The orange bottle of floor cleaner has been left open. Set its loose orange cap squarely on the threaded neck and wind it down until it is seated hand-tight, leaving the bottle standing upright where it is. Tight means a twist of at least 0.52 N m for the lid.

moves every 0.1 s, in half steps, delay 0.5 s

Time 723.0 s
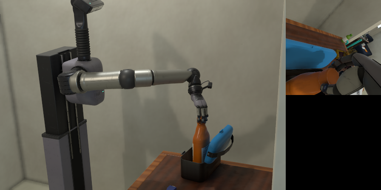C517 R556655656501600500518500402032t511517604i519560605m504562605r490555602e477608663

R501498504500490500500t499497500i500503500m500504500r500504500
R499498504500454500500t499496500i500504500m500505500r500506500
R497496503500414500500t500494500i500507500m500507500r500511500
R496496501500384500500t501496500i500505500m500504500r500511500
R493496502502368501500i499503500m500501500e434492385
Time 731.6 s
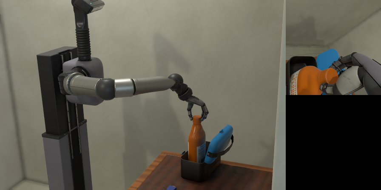C517 R551655659500600500600500510033t513517605i517562605m503562606r490556602e457609631

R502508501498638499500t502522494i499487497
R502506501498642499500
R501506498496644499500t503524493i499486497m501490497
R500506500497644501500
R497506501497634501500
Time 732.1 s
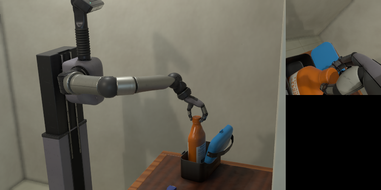C517 R551655659499600501596501473032t512517604i518561605m503562606r490556602e459607633

R497506503497598501500t503523494i499487497
Rt503520495i499489498m500491498
R495506503499524502500t505519495
Ri499490498m500491498
Rt506518496
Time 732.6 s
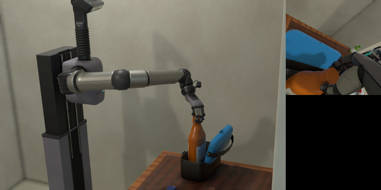C517 R552656659500600501535501406032t511517604i518561605m503562605r490556602e471605649

Rt505517496
R497510503t504512498i499493499m500494499
R497506503t501504500i500498500m500498500
R497502503t500499500i500501500m500501500r500501500
R497498503t500498500i500502500m500502500r500503500
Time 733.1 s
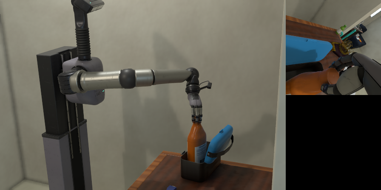C517 R552656658501600500502500400033t511517604i518561606m503563605r490556602e477607663

R497496503t500497500i500503500m500503500r500504500
R497492503500492500500t500495500i500504500m500504500r500506500
R497484503500482500500t501491500i499509500m500509500r500511500
R497470503500472500500t502493500i499509499m500506499r500511500e484484465
R497456501500464500500i499505500r500509500
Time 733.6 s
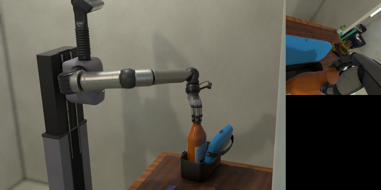C517 R552656658500600500502500400035t511516604i518563606m503564606r490557602e477607663

R497446501500462500500i500501500
R497446501500466500500i500499500m500499500
R497460503500476500500
hold
hold
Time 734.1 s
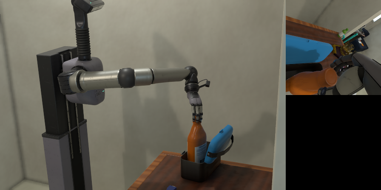C517 R552653659500600500511500401052t512507604i518572605m503572605r490569603e476606660

hold
R499498502
hold
Rt510493500i500492500m500492500r500493500
Rt515492500i501490501m500492502r499489500
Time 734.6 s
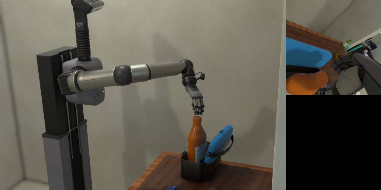C517 R551645659500600500529500404053t512506604i517572605m503571605r490572603e473601654

Rt515493499i501491501m500492502r499489500
Rt515497498i500491500m500491501r500489500
Rt514499497i499489499m500489499r501490499
Rt513500497m500489498
Rt512500497
Rt512500496
Rt512501496m500499500
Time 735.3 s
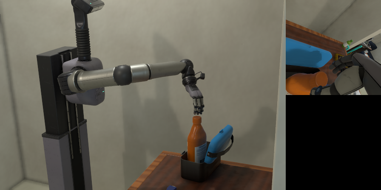C517 R551645659500600500530500404052t525499604i518563606m503564607r489563603e473601654

Rt512501495
Rt511501495
Rt511502495
Rt511502494
Rt510502494
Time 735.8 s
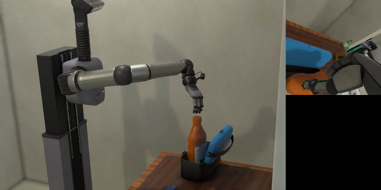C517 R551645659500600500530500404041t544499600i517553605m503552605r490553602e473601654

Rt510503493
R499498502498498499500t510503493
R502496501488494492500t510503492
R504494501477488486500t509503492
R504492501468484481500t509503492
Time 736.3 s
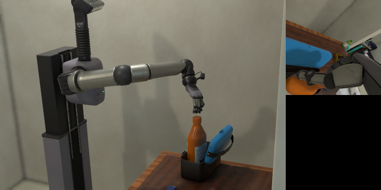C517 R551645659500600500530500404039t562501592i517553605m503551605r490553602e473601654

R506494500463482477500t508504491
R506496500462480476500t508504491
R506500500462480476500t507504490
R506504500461480478500t507504490
R506506500462480476500t506504490
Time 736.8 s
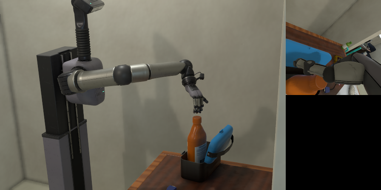C517 R552645659503600495532495405035t577505581i517553605m503551605r490553602e472601654

R506510500462480476500t505504492
R504512499462480476500t505504491
R505516497462482476500t505505491e503512499
R505520497463482479500t505506488e504518499
R507524498463482479500t504507487
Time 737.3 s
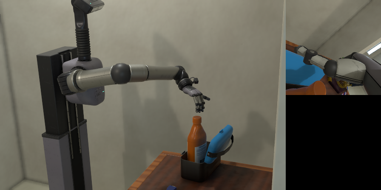C517 R554645657520594472540466415029t589511568i517552605m503551605r490553602e471599651

R507526498465482480500
R510534497472484482500
R510536497481490487500
R507528498
hold
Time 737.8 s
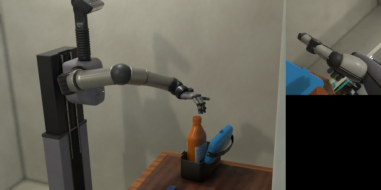C517 R556647656538580453543440432022t597518553i517552605m503551605r490553602e471600651

hold
hold
hold
R501508504500486500500
R502520507500472500500
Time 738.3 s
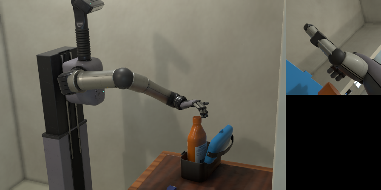C517 R558653655551566445541425448017t600523544i517552605m503551605r490553602e473604652

R501528509498462499500
R499530508500458500500
R499528510500456500500
R499526510500454500500
R498524512500454500500
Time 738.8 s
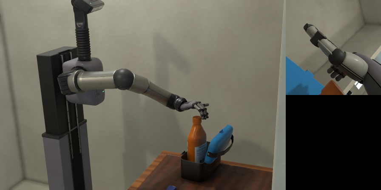C517 R559654655552566446542425450017t600523544i517552605m503551605r490553602e473605652

R498520512500454500500
R498514512500454500500
R497508509500458500500e474498466
R497504508500468500500
hold
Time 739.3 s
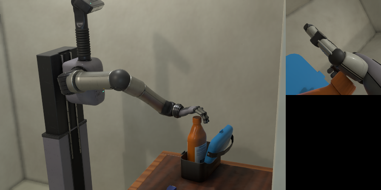C517 R559660657566565462554424464017t600523544i517552605m503551605r490553602e469604646

hold
hold
hold
hold
R499512504
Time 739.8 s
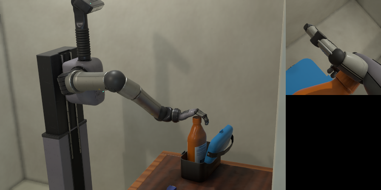C517 R559662659573565481562424480017t600523544i517552605m503551605r490553602e465603640

R500524506
R502536507
R504538508
R502540507r500499501
R502546507501502503500m500498500r499497501
R503546503501514503500i501499500m500496499r500495500
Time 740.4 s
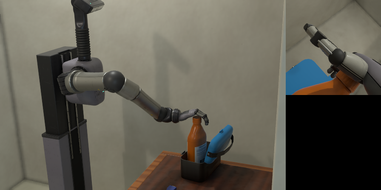C517 R559663659574565483563424481017t600523544i517552605m503551605r490553602e464604639

R504546501501530503500i501499501m501494499r500491499
R505546497501542503500m501492498r501489498
R503546497504548501500i501499501m501491498
R501546496504552501500i500499500m500492497
R499546496502552501500i499500499m499501500
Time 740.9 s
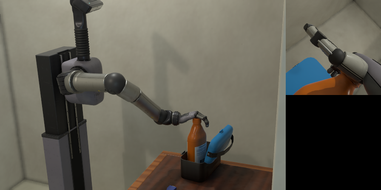C517 R560665660575564482562423481018t600523544i517553605m503553606r489556603e466606641

R499546497502540501500m498503500
Rm497506501
Rm497504500
Rm498501500
Rm500497500
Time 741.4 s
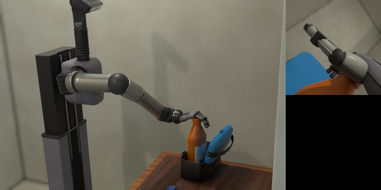C517 R560665658568565466556424468015t600523544i519552606m504549605r489555603e470609646

hold
R501546504501506496500
R504546501501512496500
R504548499501520496500
R504548499501524496500
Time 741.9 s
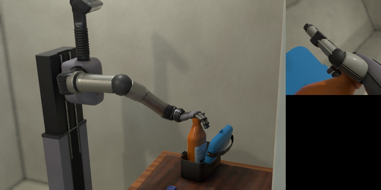C517 R560665657561566456552425459018t600523544i517552605m501555605r489556603e472611649

R504548499501526496500
R502548501501522496500
hold
hold
hold
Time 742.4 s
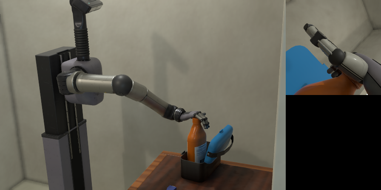C517 R560665656559566453550425457018t600523544i517552605m502554606r489556603e472611650

hold
R504546501499514496500
R504546501499522496500
R504546501499522496500
R504546501501518496500
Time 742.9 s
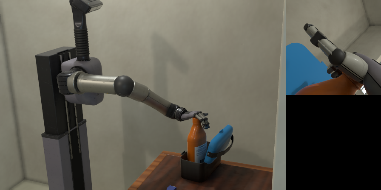C517 R560665656554566448546425452017t600523544i517552605m502553606r489556603e474613653

hold
R503546503
hold
hold
R504542506499492496500r500495499
R506536508499478496500m500501500r501500500e493514483
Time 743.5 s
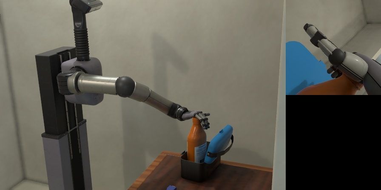C517 R560665655550566445542425449017t600523544i517552605m502553606r489556603e475615656

R505526510499468496500t501499499i500502500m500502500r500501500
R505512510499466496500t502497499i500503500m500503500r500502500
R504486508t502496498i500505500m500503500r500502500
R502456507499484497500t498489510i500512500m500511499r500509499
R492420504502490501500t481478534i500528500m500526499r500521499
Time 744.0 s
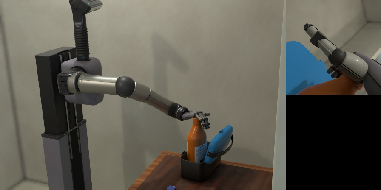C517 R560665655551567446543425449017t600523544i517552605m502553606r489557603e475615656

R482392502508490509500t457473550i500530500m501532499r501531498
R469386504517486518500t430478549r500522499
R461392504522482529500t437488530i500510498e431412441
R452406505526480534500t452497513i500504499r500501500
R445414507528478535500m501501500
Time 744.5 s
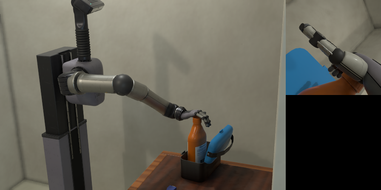C517 R561663657560567456551426457033t601515547i517560605m502561605r489565603e472610650

R435424510530476536500t490500501
R430434512528476535500t494500500
R432446513525478532500t496500500
R440460514521482526500t496501500
R458474511515488518500
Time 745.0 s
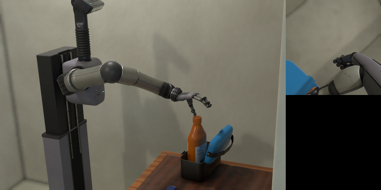C517 R554644658552580470566440455081t523489603i518589604m503590605r489591602e462594640

hold
hold
hold
hold
hold
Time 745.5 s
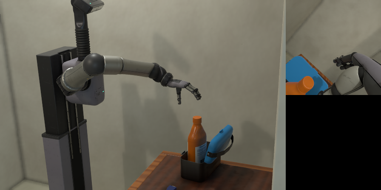C517 R542633660536593491583464457081t513489603i518589604m503590605r490590602e446583632

hold
hold
R500502500
hold
hold
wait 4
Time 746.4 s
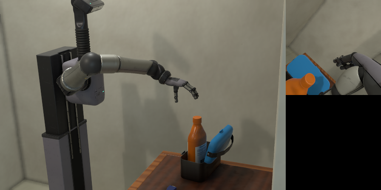C517 R540632660534594495584467457081t513490603i518589604m503590605r490590602e444582631

hold
hold
hold
hold
hold
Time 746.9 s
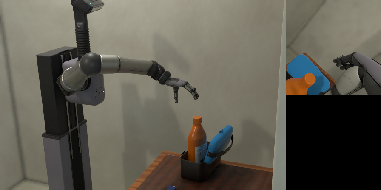C517 R540632660534594495584467457081t513490603i518589604m503590605r490590602e444582631

hold
hold
hold
hold
hold
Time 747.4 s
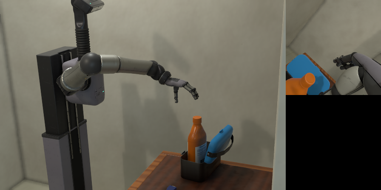C517 R540632660534594495584467457081t513490603i518589604m503590605r490590602e444582631

done
